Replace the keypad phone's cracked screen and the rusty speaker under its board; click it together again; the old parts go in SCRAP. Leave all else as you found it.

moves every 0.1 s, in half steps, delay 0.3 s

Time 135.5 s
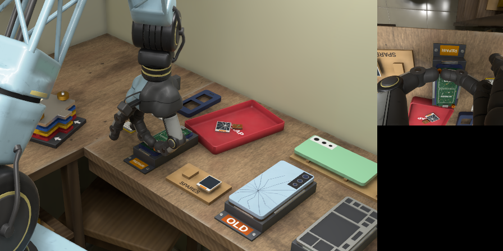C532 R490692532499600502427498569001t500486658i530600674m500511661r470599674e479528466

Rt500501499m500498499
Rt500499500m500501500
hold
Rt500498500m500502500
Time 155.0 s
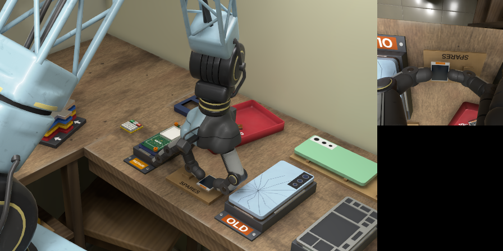C532 R519697508499600501425498566026t500474658i530617663m500523660r470617663e496528454

R500484500i500499501
R500480500i500500501e486488492
R500478500
R500484500i500501499
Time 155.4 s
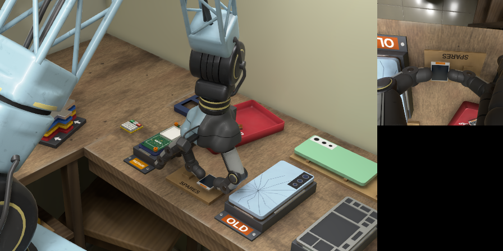C532 R519696508499600500425499566026t500474658i530610668m500523660r470612667e495527453

Ri500504496
R502498501
hold
hold
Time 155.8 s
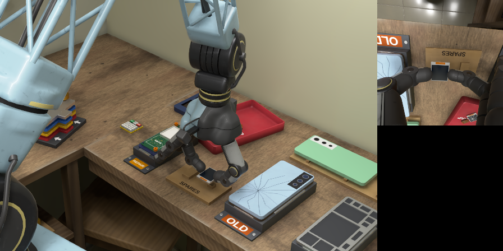C532 R519692508499600501425499566026t500474658i530611668m500523660r470611668e493525451

R491484518
R480468539
R467472566
R458490589500502500500
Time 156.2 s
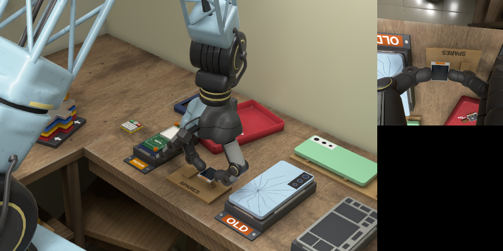C532 R519692508499600500425499566026t500474658i530611668m500523660r470611668e493525451

R452500602498502499500
R452500603498502499500
R451500599500502500500
R456504592500502500500
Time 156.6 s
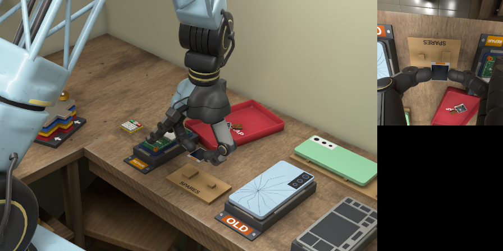C532 R511687524499600500426499567026t500474658i530611668m500523660r470611668e487527459

R467514571501502498500
R478522545
R490516520
R498506506502500501500
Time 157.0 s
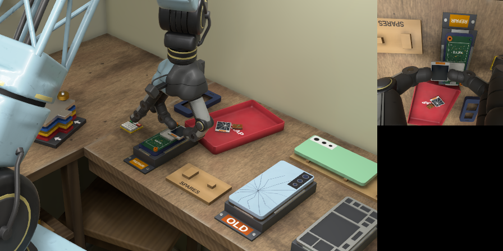C532 R501688545500600499427500568026t500474658i530611668m500523660r470611668e482533471

hold
hold
hold
R503504499
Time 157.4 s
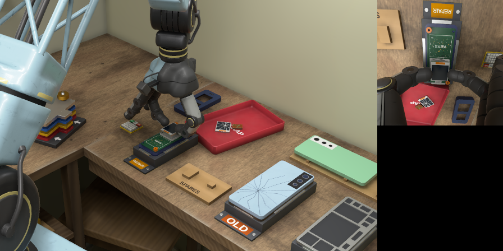C532 R499691549500600499427500568026t500474658i530611668m500523660r470611668e482535474

R503508499
R502510501
R500508500
hold
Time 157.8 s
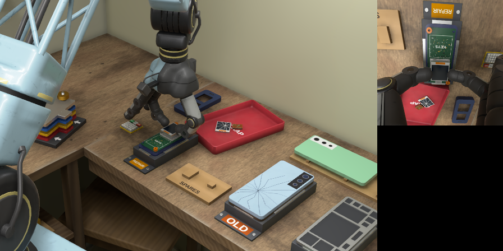C532 R499691549500600500427500568026t500474658i530611668m500523660r470611668e482535474

hold
hold
Rt500501500i500503498m500499500
Rt500500501i500501500m500499500
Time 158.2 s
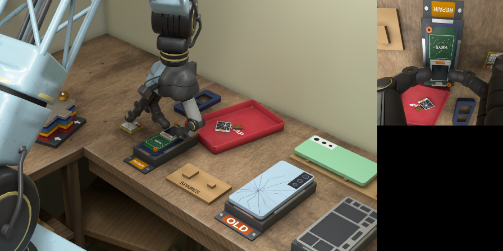C532 R499693549500600500427500568026t500474658i530611668m500523660r470611668e482536475

Rt500499500m500501500
hold
Rt500498500i500498501m500502500
Rt500497500i500497502m500502500
Rt500495500i500497502m500504500
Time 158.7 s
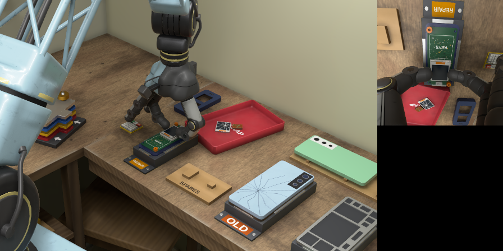C532 R499693549500600500427500568026t500474658i530611668m500524660r470611668e482536475

Rt500495500m500504500
Ri500500501r500501499
Rt500499500i500510493m500501500r500507495
R500498500i500512491r500510492
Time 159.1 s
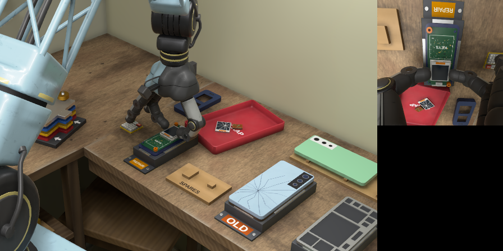C532 R499693549500600500427500568032t500471658i530608670m500526660r470611668e482536475

R500496500t500501500i500507494r500511492
R500492500i500506495r500508494
R500488500i500508493r500505496
R500488500i500510491
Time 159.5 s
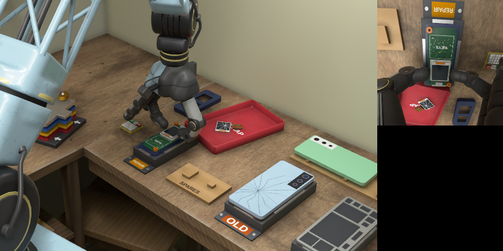C532 R499693549500600500427500568036t500469658i530616664m500528660r470618663e482536474

Rr500501499
Ri500505496
Ri500503497
Ri500505496r500502498
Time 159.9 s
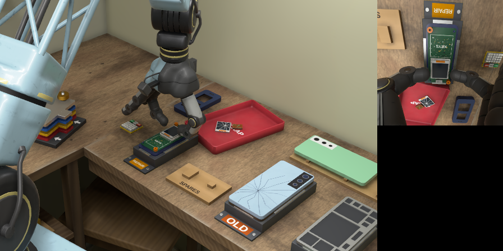C532 R499690549500600500427500568035t500470658i530620661m500528660r470623658e482535473

R488496508t500499500i500502498m500501500
R468490526499500504500
R444488547495500507500
R428494561492500510500
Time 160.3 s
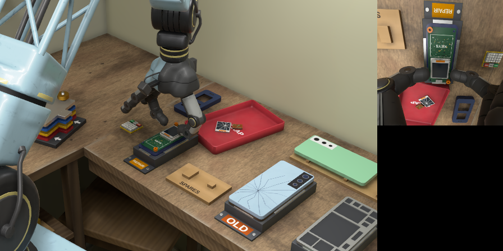C532 R498690549500600500427500568035t500470658i530624657m500528660r470623659e482535474

R417504568491500511500
R417516566493500512500
R436530552494500510500
R467544528
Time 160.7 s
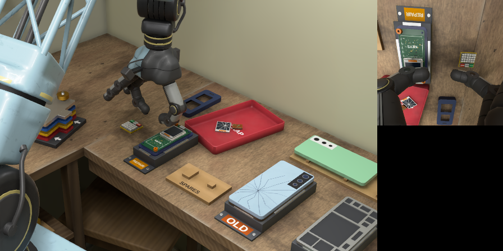C532 R486689559494600496427499569037t500469658i530624657m500529660r470623659e479538478

R490540509
R500520500
R500506500
hold
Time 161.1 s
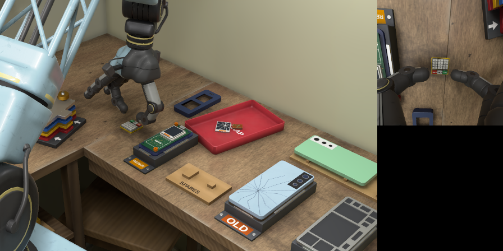C532 R474697568489599491427498569037t500469658i530624657m500529660r470623659e478549489

hold
R501498498
hold
hold
R500510500
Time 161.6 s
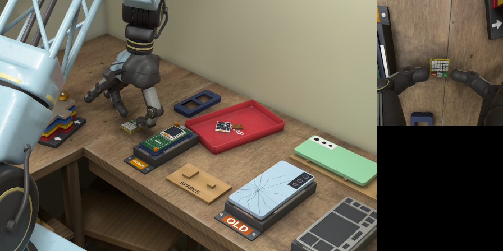C532 R474698568489599492427498569037t500469658i530624657m500529660r470623659e478549489

R500520500499500502500
R500520500
R500514500
R501508498
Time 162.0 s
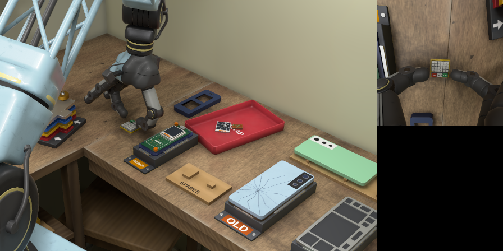C532 R474700568489599492427498569037t500469658i530624657m500529660r470623659e478551490

R501506498
hold
R500500500
hold
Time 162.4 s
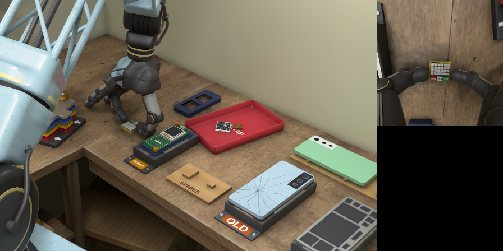C532 R474702568488599491427497569037t500469657i530624657m500529660r470623659e479552491

Rt500499501
Rt500502501m500498500r500502498
Rt500505500m500495500
Rt500505500
Rt500504500m500495500
Rt500499500m500498499
Rt500501499i500496503m500495498r500500499
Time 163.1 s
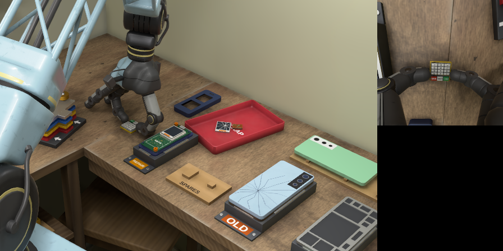C532 R474702568488599491427497569032t500471658i530624657m500527660r470622659e479552491

Ri500493506m500494497r500496503
Rt500503499i500493506r500494505
Ri500492506r500494505
Ri500492506r500495504
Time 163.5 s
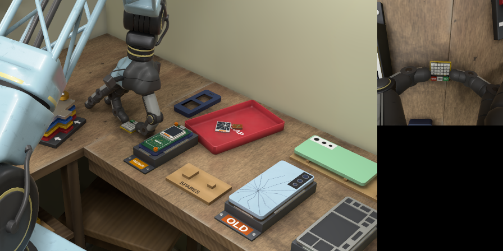C532 R474702568488599491427497569032t500471658i530622659m500526660r470620661e479552491

Ri500492506r500495504
R501498498i500492505r500495504
R501492498i500492505
R501486498
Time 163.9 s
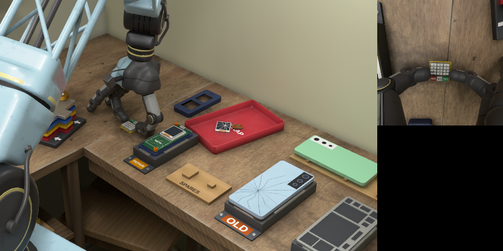C532 R474702568488599492427496569032t500471658i530612667m500526660r470617664e479552491

R500482500i500494503r500497502
R500480500
R500480500
Ri500498501r500498501
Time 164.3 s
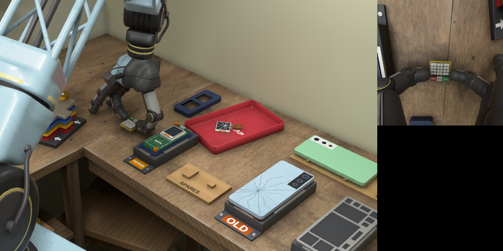C532 R474699568488599492427497569032t500471658i530604672m500526660r470612668e479550490

Rr500497502
R500500500
Rr500496502
R500494500
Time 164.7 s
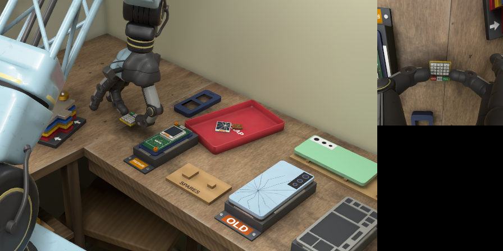C532 R474697568488599491427497569032t500471658i530601673m500526660r470609669e478549489

R503476499
R506458490r500496502e491470479
R521456465
R535466441r500495502
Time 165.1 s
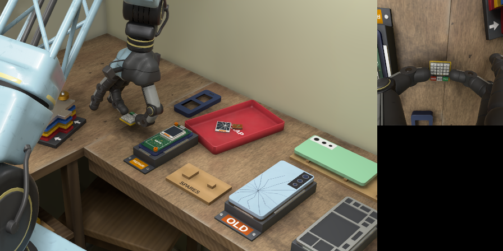C532 R474695568488599491427497569032t500471658i530600674m500526660r470605671e478548488

R546482424500500500500
R548494418
R547502422
R544506427
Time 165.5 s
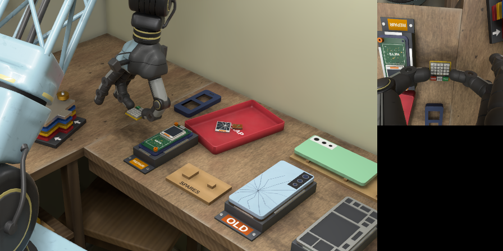C532 R480688559488599492427497569032t500471658i530600674m500526660r470601673e479541482

R533516446
R518522471
R506520490
R501508496501500498500
